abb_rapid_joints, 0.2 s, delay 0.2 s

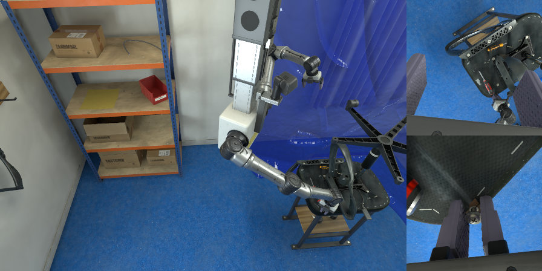R joints 67 -3 -100 31 -95 66 -43, 638 -29 97, 0 0 -100, 98 -17 0, 16. L joints 35 124 -5 128 115 -90 -67, 283 451 640, 25 22 -94, 97 -9 24, 94. Torso joints 372. Base. Camera 385 -1086 1585, -37 60 -72, 86 51 -1
T_ROB_R: MoveAbsJ [67.3,-3.1,-100.1,30.9,-94.8,66.2,-42.9], vmax, fine, tool0;
T_ROB_R: g_MoveTo 16.2;
T_ROB_L: MoveAbsJ [34.7,124.5,-4.5,127.9,115.0,-90.0,-66.5], vmax, fine, tool0;
T_ROB_L: g_MoveTo 94.0;
Set_torso [371.7];
Set_base [0.0,0.0,0.0];

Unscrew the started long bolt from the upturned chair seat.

T_ROB_R: MoveAbsJ [67.3,-3.5,-100.7,30.3,-94.1,66.3,-94.4], vmax, fine, tool0;
T_ROB_R: g_MoveTo 12.7;
T_ROB_L: MoveAbsJ [34.8,124.5,-4.6,127.9,115.1,-90.0,-66.5], vmax, fine, tool0;
Set_base [0.1,0.0,0.0];
